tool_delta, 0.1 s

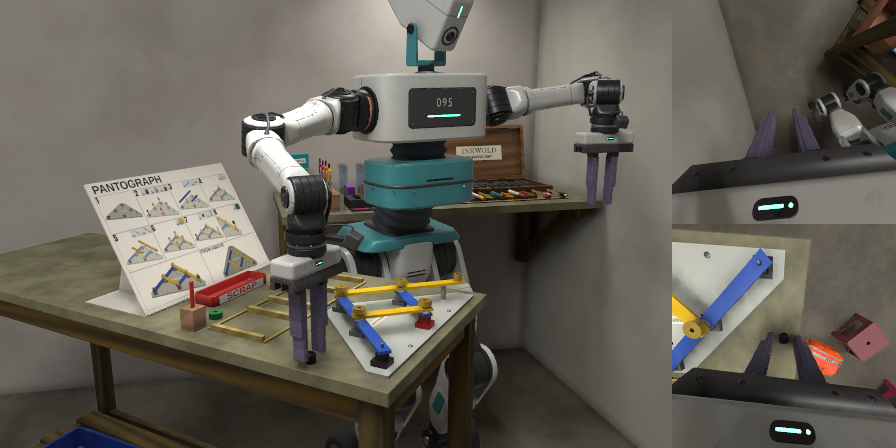R -51 411 902, 0 100 0, -58 0 -81, 37. L 650 267 1432, 0 100 0, -99 0 -14, 31. Base. Camera 435, 0 22 98, 100 2 0

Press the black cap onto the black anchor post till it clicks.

R501499509500500500500 L500500500 B500500500
